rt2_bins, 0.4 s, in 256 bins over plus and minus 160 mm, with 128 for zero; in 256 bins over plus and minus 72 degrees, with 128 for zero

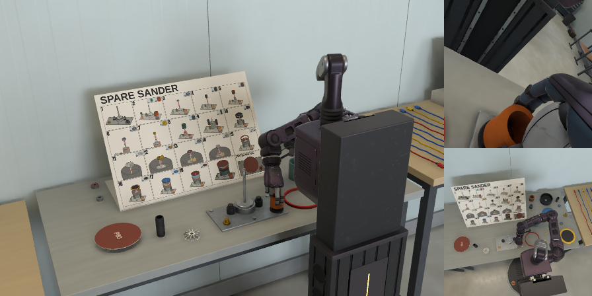R 247 55 53, 1 0 -100, -94 35 -1, 39, tips 13 10 105, 20 61 105, 5 62 105, -8 36 47, -18 35 43. Base. Camera -1074 844 952, 83 -37 -42, -42 -91 -4

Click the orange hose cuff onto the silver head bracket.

0 128 128 119 128 128 128 179 127 131 127 128 127 127 128 127 127 128 128 128 128 128 128 128 128 128
